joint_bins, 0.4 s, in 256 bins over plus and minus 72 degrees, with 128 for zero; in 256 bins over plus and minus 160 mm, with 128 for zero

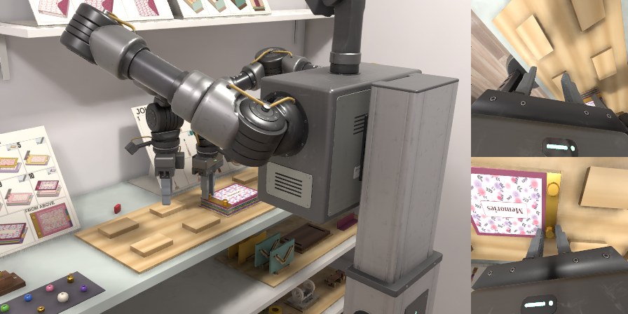R joints 95 0 -108 90 -72 6 160, 494 -12 874, 0 0 -100, -34 94 0, 23. L joints 120 25 -127 130 -56 7 -125, 415 200 951, 0 0 -100, 73 -68 0, 50. Torso joints 718. Base. Camera -556 945 1466, 66 -68 -32, -71 -70 1

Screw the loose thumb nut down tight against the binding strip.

132 126 122 129 135 131 79 53 128 128 128 128 128 128 128 115 128 128 128 128
